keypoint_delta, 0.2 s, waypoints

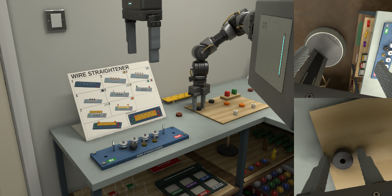R 256 532 1341, 0 100 0, 83 0 56, 46. L -14 112 630, 0 100 0, -43 0 90, 110. Base. Camera 554, -1 33 94, 100 3 0

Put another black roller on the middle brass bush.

R500486500520501514479501486 L500500501500500499499499499 B500500500
